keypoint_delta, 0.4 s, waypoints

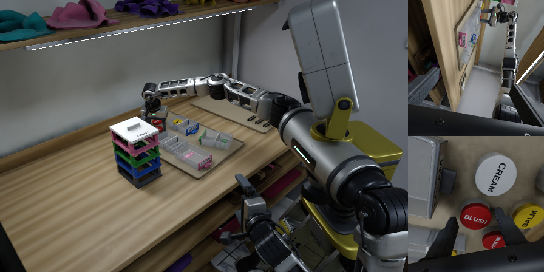R -209 705 1199, 4 97 26, -99 0 13, 58. L 104 592 629, -24 17 96, -4 -99 17, 110. Base. Camera 738, 0 53 85, 100 -1 0

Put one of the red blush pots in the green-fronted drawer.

R499506500496499500505499499 L500500500 B500500500
